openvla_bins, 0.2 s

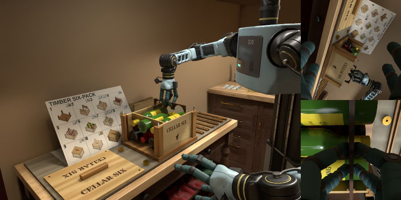R 96 20 1144, 4 96 28, 69 -23 69, 0, tips 19 -7 130, 19 9 130, -19 8 131, -19 -7 130. L 114 211 593, -62 13 78, -51 -81 -27, 100, tips 19 58 131, 19 -58 131, -19 -58 131, -19 58 131. Base. Camera 533, -3 -96 -27

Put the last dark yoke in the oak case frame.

128 131 129 128 128 127 1 128 128 128 128 128 128 128 128 128 128 128 128 128 128 128 128 128 128 228 128 128 128 128 128 128 128 128 128 128 128 128 128 128 128
